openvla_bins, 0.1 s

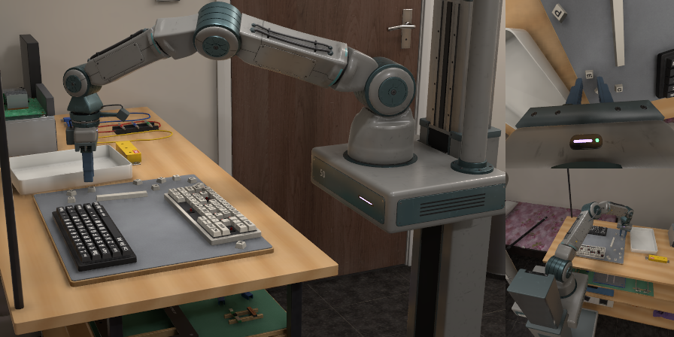R -384 14 1879, -1 95 32, 13 32 -94, 27. Base. Camera 646, 0 -95 -31

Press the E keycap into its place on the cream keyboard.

128 128 128 128 128 128 63 128 128 128
